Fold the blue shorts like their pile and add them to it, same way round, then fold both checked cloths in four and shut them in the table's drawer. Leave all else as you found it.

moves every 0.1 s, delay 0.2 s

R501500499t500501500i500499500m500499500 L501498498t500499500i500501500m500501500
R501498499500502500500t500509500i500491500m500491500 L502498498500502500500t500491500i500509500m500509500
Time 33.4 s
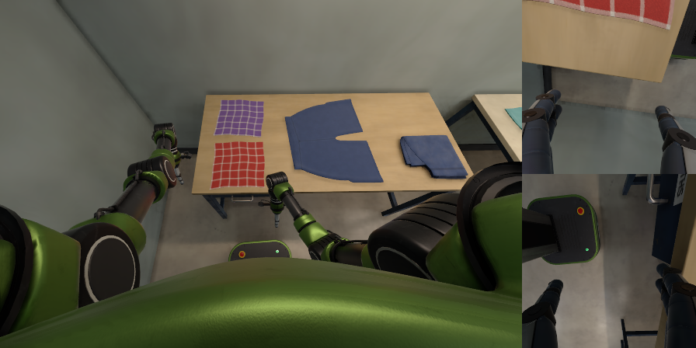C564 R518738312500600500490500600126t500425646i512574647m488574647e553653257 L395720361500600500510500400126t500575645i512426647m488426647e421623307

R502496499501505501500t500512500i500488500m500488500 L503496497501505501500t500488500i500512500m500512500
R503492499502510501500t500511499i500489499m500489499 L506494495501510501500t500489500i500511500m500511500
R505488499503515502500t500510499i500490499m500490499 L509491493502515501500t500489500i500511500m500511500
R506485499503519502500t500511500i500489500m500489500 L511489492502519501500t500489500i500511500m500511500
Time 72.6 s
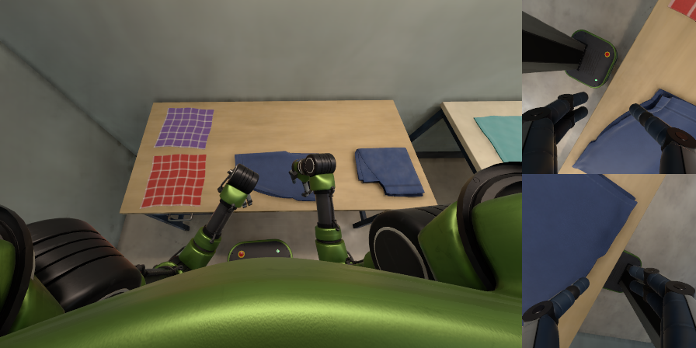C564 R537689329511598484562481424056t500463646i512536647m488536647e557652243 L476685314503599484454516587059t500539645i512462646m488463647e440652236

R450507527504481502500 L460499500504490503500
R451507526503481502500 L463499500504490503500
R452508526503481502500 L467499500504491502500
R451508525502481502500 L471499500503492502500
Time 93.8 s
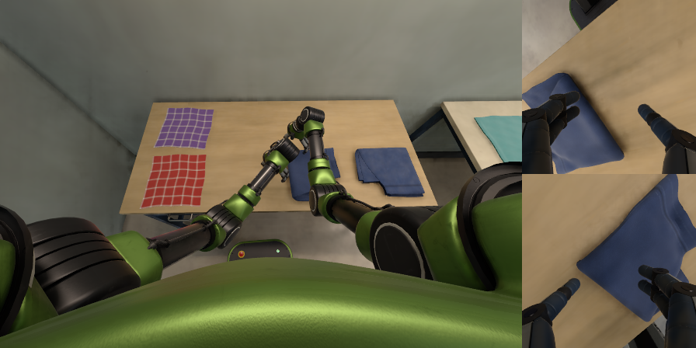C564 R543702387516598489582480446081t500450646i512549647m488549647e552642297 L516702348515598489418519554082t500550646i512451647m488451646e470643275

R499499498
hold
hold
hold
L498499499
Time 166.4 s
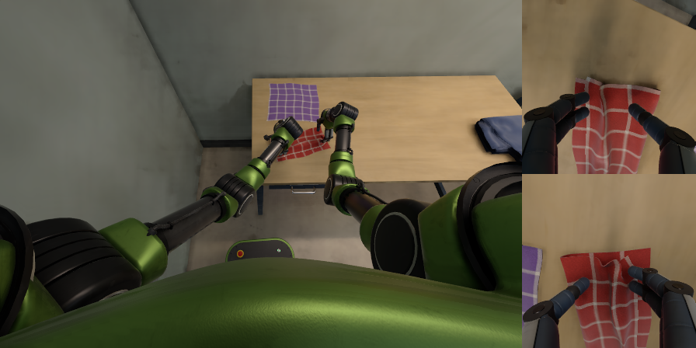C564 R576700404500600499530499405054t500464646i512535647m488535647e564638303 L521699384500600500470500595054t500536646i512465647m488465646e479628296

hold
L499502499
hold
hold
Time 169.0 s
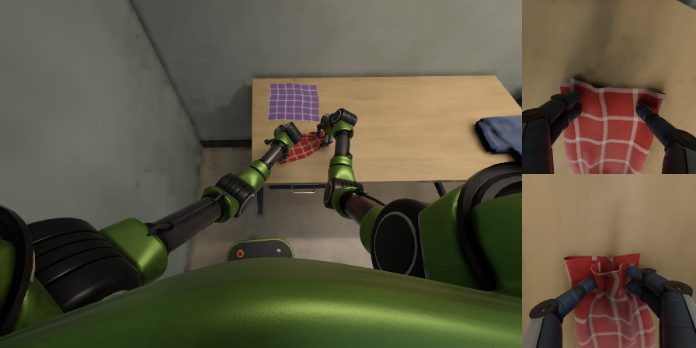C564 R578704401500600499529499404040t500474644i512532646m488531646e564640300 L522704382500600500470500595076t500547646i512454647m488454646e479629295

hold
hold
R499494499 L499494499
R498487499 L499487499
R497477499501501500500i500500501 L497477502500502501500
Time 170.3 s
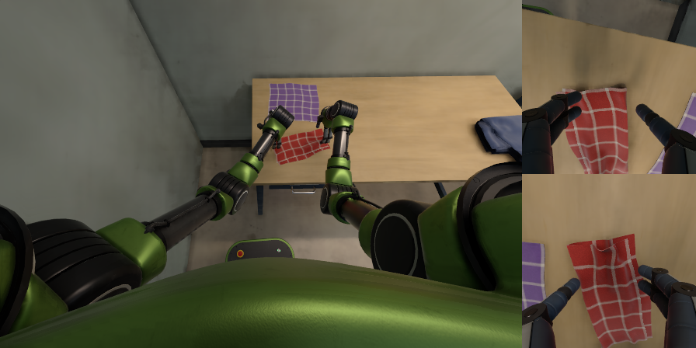C564 R572689398500600500518500402085t500448646i512551647m488551647e561642296 L512689392499600500490500599076t500547646i512454647m488454646e474629298

R492494495500503500500t500499500 L485494514500504500500
R495497497 L492497507
L496498502501501500500
hold
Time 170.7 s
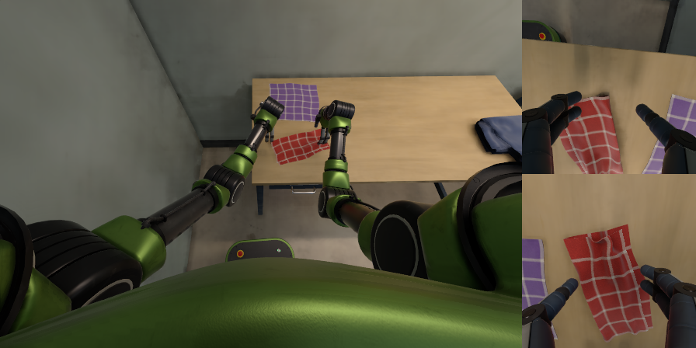C564 R569687397500600500513500401087t500447645i512552647m488552647e560643294 L506687399499600500497500600076t500547646i512454647m488454646e472627302

hold
hold
B503499500
B510498500
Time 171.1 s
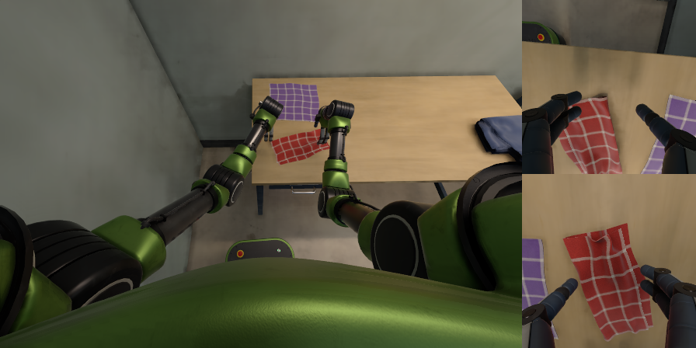C564 R569687397500600500513500401087t500447645i512552647m488552647e560643294 L506687399499600500497500600076t500547646i512454647m488454646e471627302

B521496500
B531493500
B539491501
B545490501
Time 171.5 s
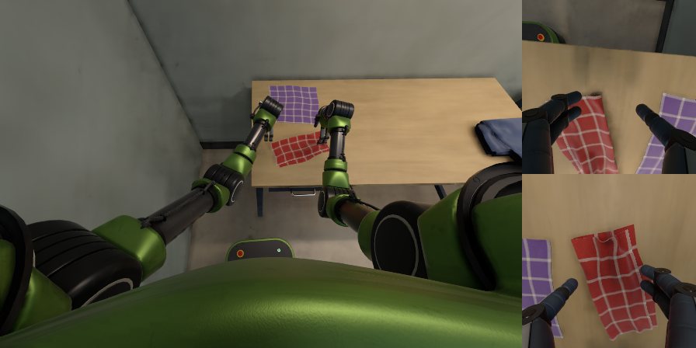C564 R569686398500600501513501401088t500447645i512552647m488552647e560643297 L506686400499600501497499600076t500547646i512454647m488454646e472627304

B548489500
B547489500
B544490501
R499497496 B538492501
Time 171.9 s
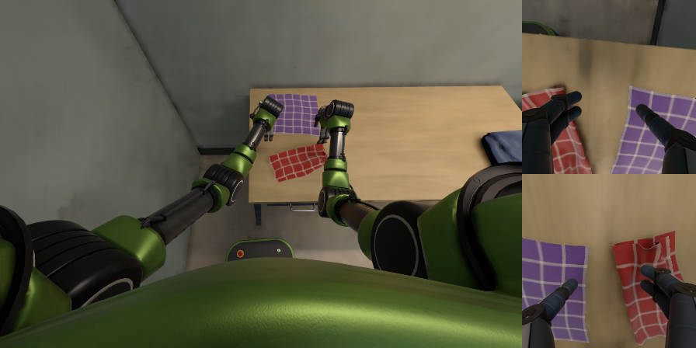C564 R569687396500600500513500401088t500447645i512552647m488552647e560643293 L506687398499600500497500600076t500547646i512454647m488454646e471627301

B531494500
B521495500
B511497500
hold
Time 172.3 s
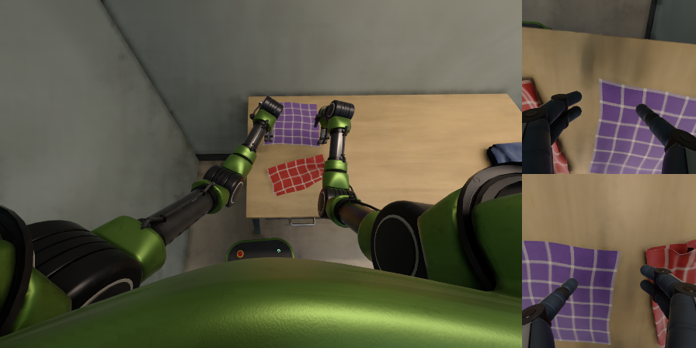C565 R569687395500600500513500401088t500447645i512552647m488552647e560643292 L506687398499600500497500600076t500547646i512454647m488454646e471627300

hold
hold
hold
hold
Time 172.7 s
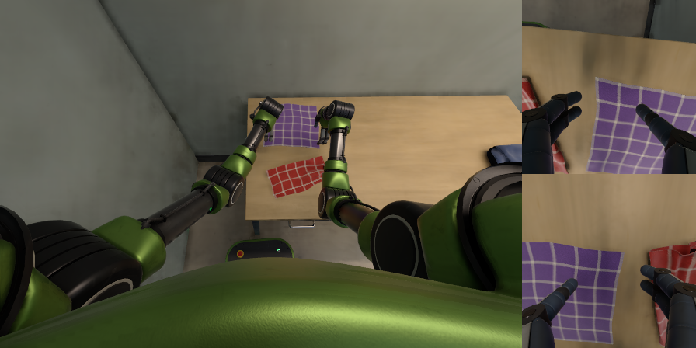C564 R569686397500600501513501401088t500447645i512552647m488552647e560644294 L506686399499600501497499600076t500547646i512454647m488454646e471627302

hold
hold
hold
hold
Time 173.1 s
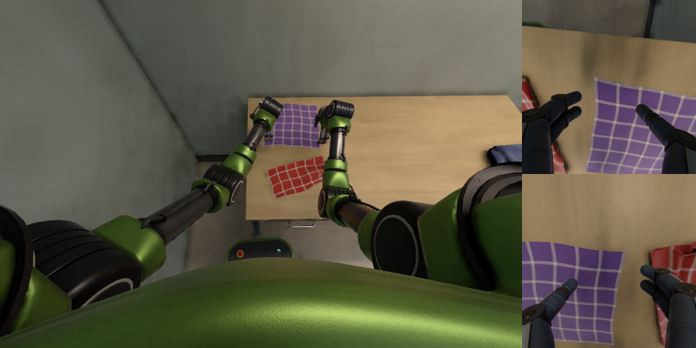C564 R569687396500600500513500401088t500447645i512552647m488552647e560643293 L506687399499600500497500600076t500547646i512454647m488454646e471627301

hold
hold
hold
R499502499t500506500i500494500m500494500 L499502499t500494500i500506500m500506500
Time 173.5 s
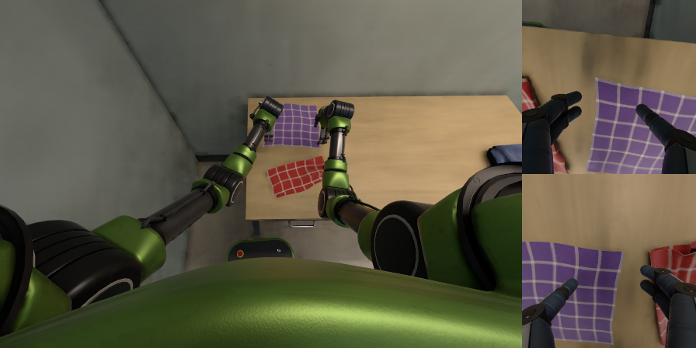C564 R569687397500600500513500401088t500447645i512552647m488552647e560643294 L506687399499600500497500600076t500547646i512454647m488454646e471627302

R500506498t500512500i500488500m500488500 L499506498t500488500i500512500m500512500
R500512497500501500500t500512500i500488500m500488500 L500511497t500488500i500512500m500512500
R501516497t500512500i500488500m500488500 L500515497t500488500i500512500m500512500
R501519497t500512500i500488500m500488500 L500518497t500488500i500512500m500512500
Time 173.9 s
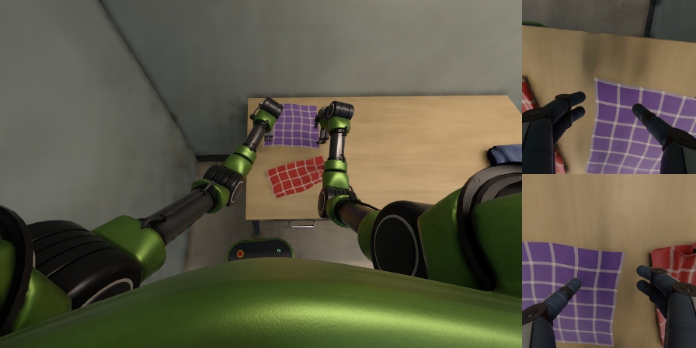C564 R569688396500600500513500401072t500455646i512544647m488544647e560643294 L506688399499600500497500600061t500539646i512462647m488461646e471627302

R501520497500501500500t500512500i500488500m500488500 L500519497500500499500t500498500i500501500m500501500
R500519498t500512500i500488500m500488500 L500520497t500492498i500506499m500506499
R500519498t500505499i500496499m500496499 L500520498t500496500i500505500m500505500
R499519499500501500500t500503500i500497500m500497500 L499520498t500492498i500506499m500506499
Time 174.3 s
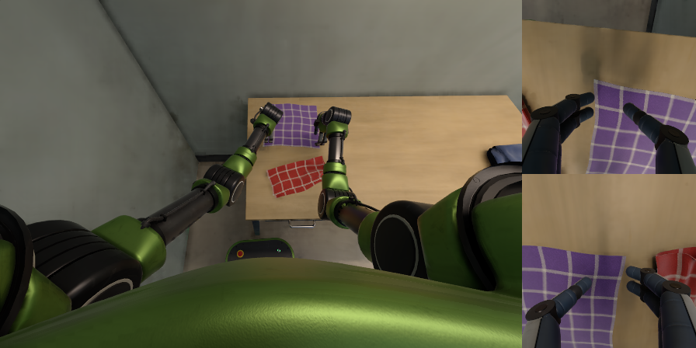C564 R570696396500600500512500401041t500471646i512528647m488529647e560644292 L507696398500600500497500600041t500529645i512471647m488471646e472627302

R499519499t500504499i500497499m500496499 L499519499t500499501i500502501m500502501
R499515499t500512497i500491498m500491498 L499515499t500496499i500503499m500503499
R499510499t500502500i500499500m500499500 L499510499t500491497i500508498m500508498
R499505499t500506498i500495499m500495499 Lt500502500i500501500m500501500
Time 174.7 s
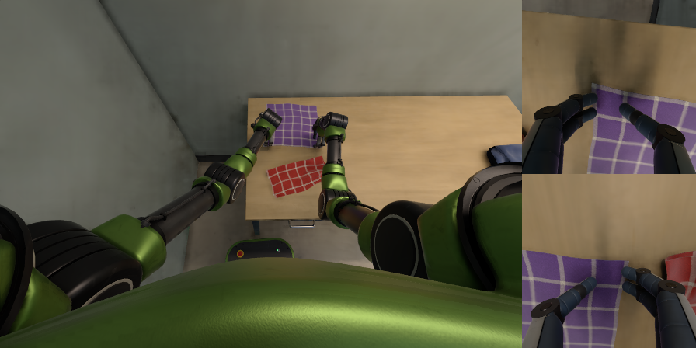C564 R570703396500600499511500401028t500478644i512523646m488523646e560644292 L507703398500600500497500600030t500523645i512476646m488476646e472625304

Rt500495502i500502501m500502501 Lt500505502i500498501m500498501
Rm500502501
Ri500503502
Rt500496501m500503501
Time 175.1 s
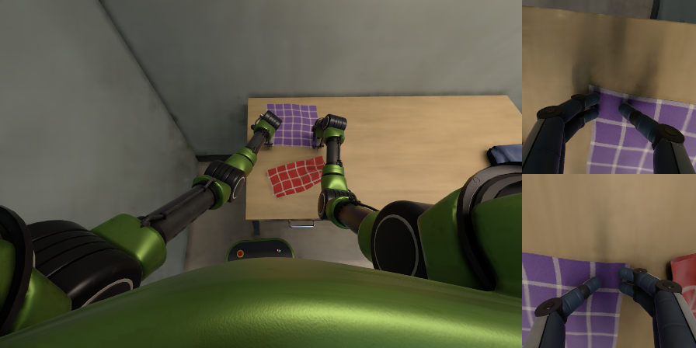C564 R570704396500600500511500401026t500478645i512521646m488521646e560644292 L507704398500600500497500600029t500524645i512478646m488478646e472625304

Ri500503501m500503501 Li500498501
L499501499
R500501499t500498501i500503501 L499503499
Ri500503501 L499504499
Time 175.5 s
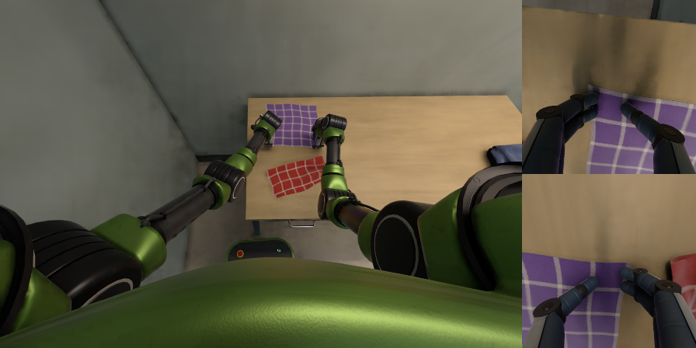C564 R570704396500600500511500401030t500476645i512522646m488523646e560644293 L507704398500600500497500600030t500524646i512478646m488477646e473624304

R500502498t500498500m500503501 L499505498i500498501
Ri500503501 Li500497501
L499504498m500499501
Ri500504501 Lt500501500
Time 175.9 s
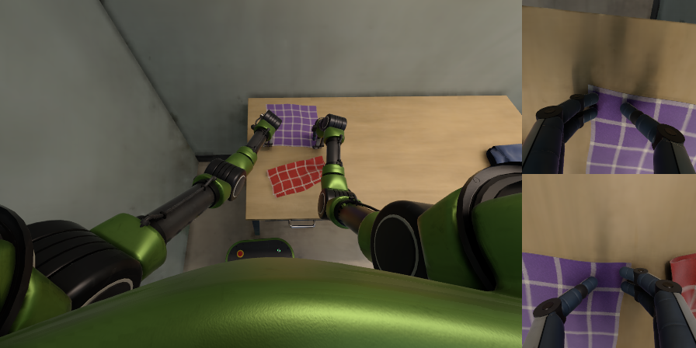C564 R570704396500600500511500401031t500475646i512523647m488524647e560644293 L507704399500600500497500600030t500524646i512477646m488477646e473624306

hold
Lm500499501
Li500497501
Lt500501500
Rt500501500i500501500m500499500 Lt500499500i500499501m500500501
Rt500505500i500496500m500495500 Lt500495500i500504500m500504500
Ri500495500
Rt500505500m500495500 Lt500495500i500504500m500505500
Rt500505500i500495500m500495500 L499503499t500495500i500504500m500504500
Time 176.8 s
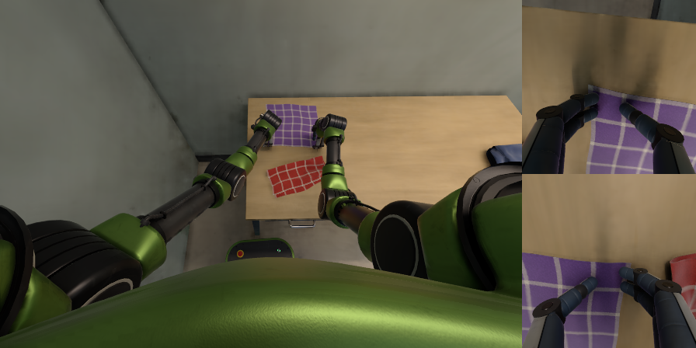C564 R570704396500600500511500401028t500477645i512521646m488522647e560644293 L507704399500600500497500600026t500522645i512479646m488478646e473624306

R499503499t500505500i500495500m500495500 Lt500495500i500504500m500504500
Rt500505500m500495500 Lt500495500m500504500
R499502499t500505500i500496500m500495500 L498504498t500495500i500503501
Rt500505500i500496500m500495500 Lt500496500i500503501m500503501
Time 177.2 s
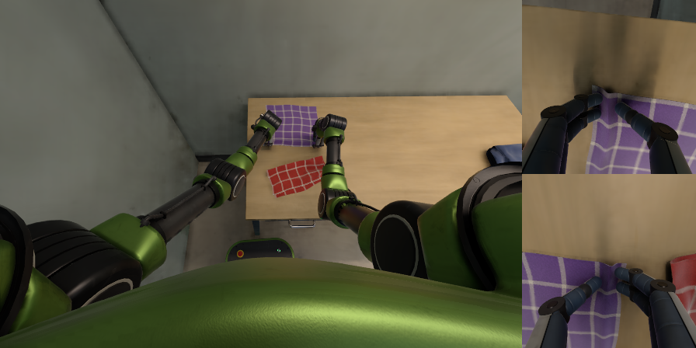C564 R570704396500600500511500401017t500482645i512516646m488516646e560644293 L507704399500600500497500600016t500516645i512483646m488483646e473624305

Rt500505500i500496500m500495500 Lt500496501i500503501m500503501
Rt500505500i500496500m500495500 Lt500496500i500504500m500504500
Rt500505500i500496500m500495500 Lt500495500i500504500m500504500
Rt500504500i500496500m500495500 Lt500495500i500504500m500504500
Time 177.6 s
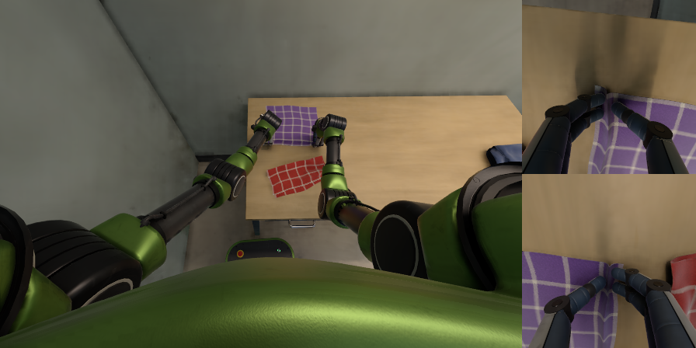C564 R570704397500600500511500401005t500489645i512511646m488510646e560644294 L507704399500600500497500600006t500511646i512487646m488487646e473624305

Rt500504500i500496500m500495500 Lt500495500i500504500m500504500
R500503498t500505500i500495500m500495500 Lt500495500m500504500
R500503498t500501500i500495500m500494500 L498504497t500500499i500505500m500505500
Rt500500499i500494499m500498499 Lt500500499
Ri500493499 Lt500500499i500506500m500506500
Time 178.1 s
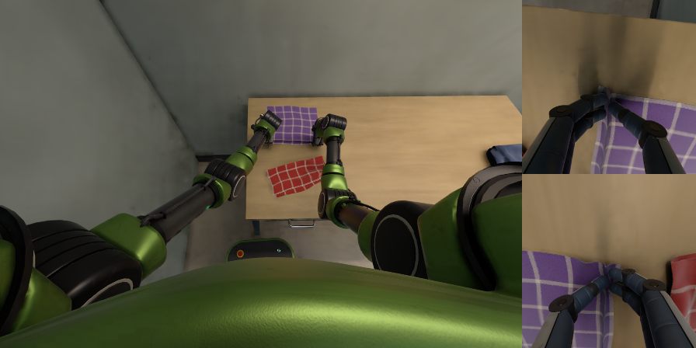C564 R570704397499600500511500401000t500491646i512508647m488507648e560644294 L507704399500600501497499600000t500507646i512490647m488490647e473624305

Rt500505498i500497498m500496498 Li500499500m500506500
Rt500508497i500496498m500493498 Lt500497499i500502499m500501499
Rt500511496i500494497m500491497 Lt500493497i500504498m500503498
Rt500513495i500492497m500490496 Lt500490496i500507497m500506497
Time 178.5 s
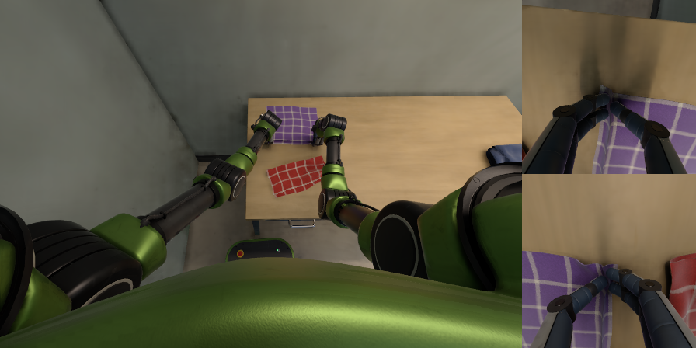C564 R570704397499600500511500401000t500489646i512505647m488506647e560644294 L507704399500600500497500600000t500510646i512492647m488494647e473624306

Rt500514494i500491496m500489495 Lt500487494i500510496m500509496
Rt500514494m500488495 Lt500487494
hold
Lt500487494i500510496
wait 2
R500496498500500499500 L498496498
R500487498 L498487497499501500500
R500472497 L499473496
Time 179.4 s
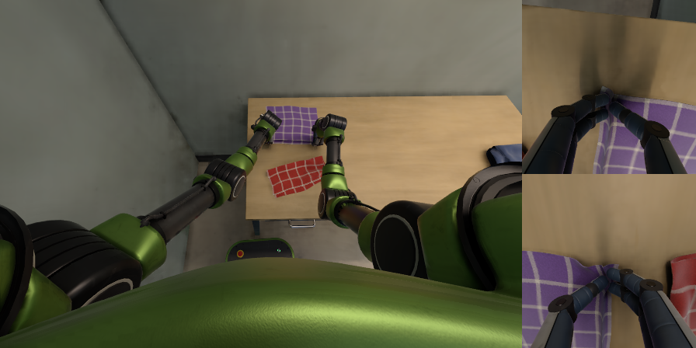C564 R570704397499600500511500401000t500490646i512505647m488505647e560644293 L507704399500600500497500600000t500509645i512492646m488493646e473624305

R499459496500500499500t500514494 L499460494
R499453492 L499453491
R500452491500499500500 L499452489
R500453489 L500452487500499500500
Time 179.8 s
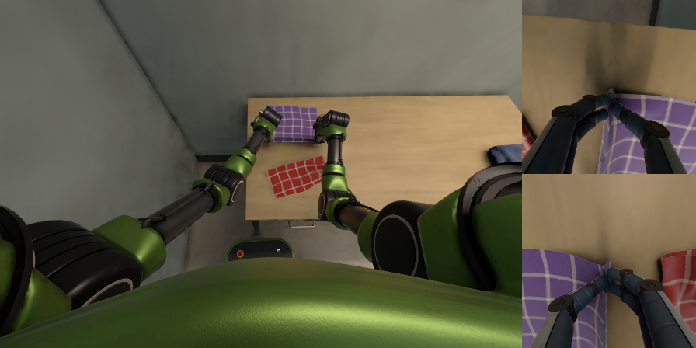C564 R570694395500600500511500401000t500491646i512505647m488505647e559645291 L507695396500600500498500600000t500509645i512492646m488493646e471629300

R501453489499499500500 L500453486
R501454488 L500454485
R501454486 L499455483
R501454484500499500500 L499454482499499501500
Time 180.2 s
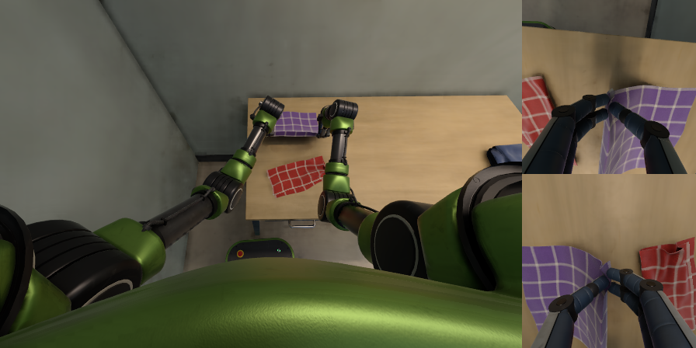C564 R570680392500600500512500401000t500491646i512505647m488505647e560645291 L507680393500600500497500600000t500509645i512492646m488493646e470631297

R501455483 L500455480
R501456481 L500456477
R501458479 L500458475500499500500
R501459477499499500500 L500460473500498500500
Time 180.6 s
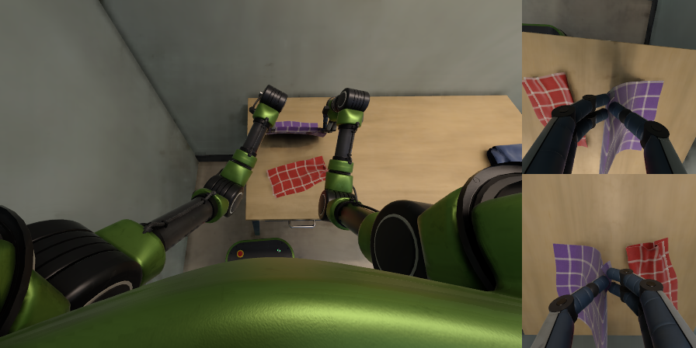C564 R571662387500600501513500401000t500491646i512505647m488505647e560644292 L508662387500600500496500600000t500509645i512492646m488493646e471632295

R501460475 L500461472
R502461473 L501462470
R502463471 L501463468499499500500
R502467472 L501466469
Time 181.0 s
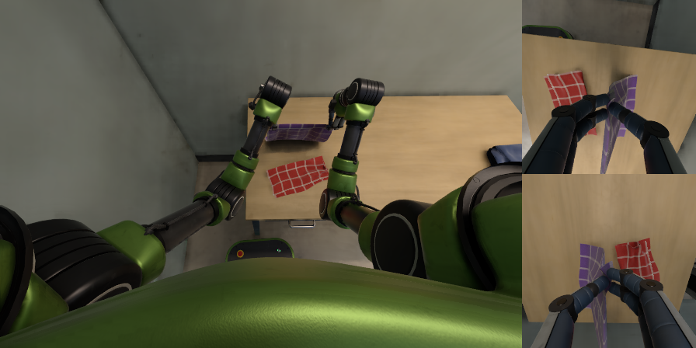C564 R571648379500600500514500401000t500491646i512505647m488505647e561644293 L508648377500600500495500600000t500508645i512492646m488493646e472634292

R502471473 L501470471499499500500
R501477478 L500477476
R501484484500499500500 L499484482
R500491491 L499491489
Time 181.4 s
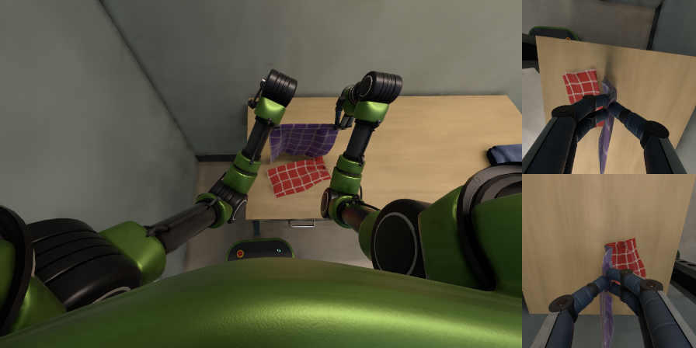C564 R572637369500600500514500401000t500491646i512505647m488505647e562644293 L509637367500600500494500600000t500508645i512492646m488493646e474634291

L499496495500499500500
hold
R500499499
hold
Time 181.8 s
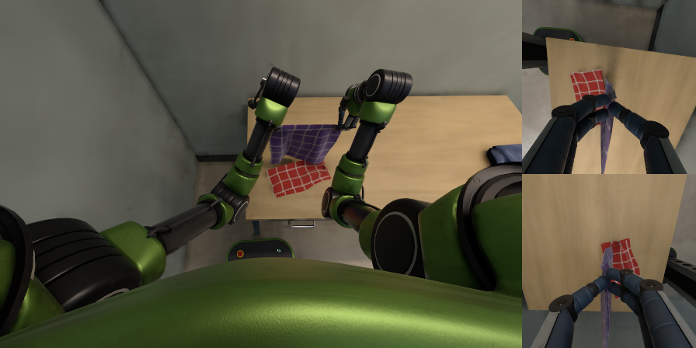C564 R572634367500600500515500401000t500491646i512505647m488505647e563644293 L509634364500600500493500600000t500508645i512492646m488493646e475634291

hold
hold
hold
hold
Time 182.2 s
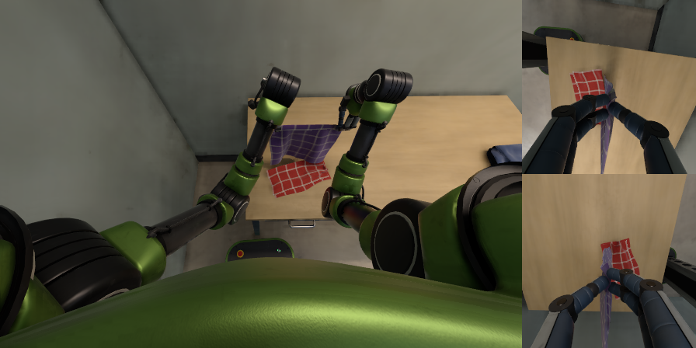C564 R572634366500600500515500401000t500491646i512505647m488505647e563643293 L509634364500600500493500600000t500508645i512492646m488493646e475634291

hold
hold
hold
hold
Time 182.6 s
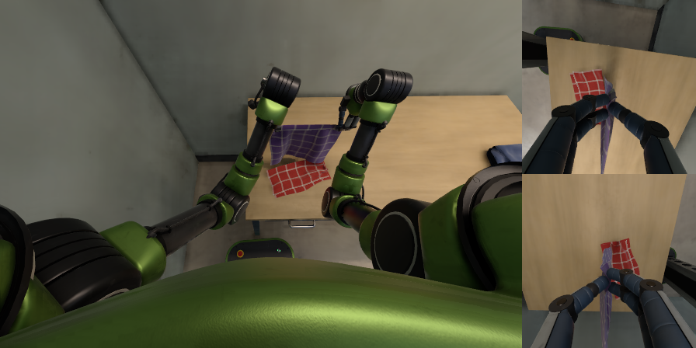C564 R572634366500600500515500401000t500491646i512505647m488505647e563643293 L509634364500600500493500600000t500508645i512492646m488493646e475634291

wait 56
R499495496501500499500 L499495496502500501500
R500491491503501500500 L499492491504500501500
R500490482506501500500 L499491482506500501500
R501491474508501500500 L500493474508500500500
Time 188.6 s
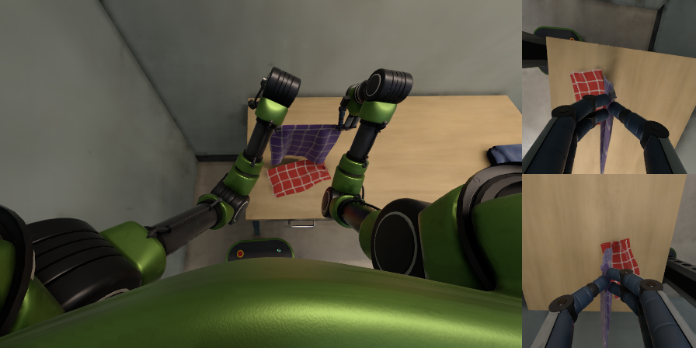C564 R572634366500600501515501401000t500491646i512505647m488505647e563644293 L509633363500600501493499600000t500508645i512492646m488493646e475634290

R500494468508501500500 L500495468508500500500
R500496467507501500500 L500497467507500500500
R500498473505501500500 L499499474505500500500
R500499481503500500500 L499500482
